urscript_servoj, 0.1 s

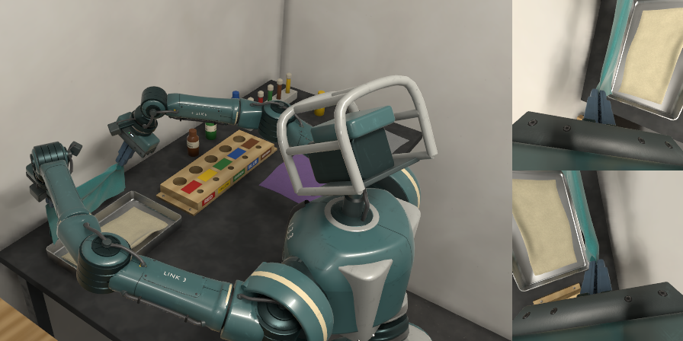R joints 101 9 -90 48 -92 71 -52, 687 -46 171, 44 19 -88, 90 -2 45, 2. L joints 104 25 -97 53 -80 68 -66, 696 175 174, 44 -21 -87, -89 2 -45, 2. Torso joints 294. Base. Camera -256 798 1031, 43 -69 -58, -83 -55 4
servoj([1.7575, 0.1561, -1.5665, 0.8339, -1.5996, 1.2408, -0.8989]) # right
rq_move(250) # right
servoj([1.8115, 0.4318, -1.6903, 0.9198, -1.4042, 1.1799, -1.1503]) # left
rq_move(250) # left
set_torso([0.294])
set_base([0.000, 0.000, 0.0000])

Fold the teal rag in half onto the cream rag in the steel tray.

servoj([1.7472, 0.0875, -1.5543, 0.6779, -1.5867, 1.2316, -0.9904]) # right
rq_move(255) # right
servoj([1.7923, 0.3647, -1.6762, 0.7848, -1.3926, 1.1803, -1.2215]) # left
rq_move(255) # left
set_base([0.000, 0.000, -0.0001])
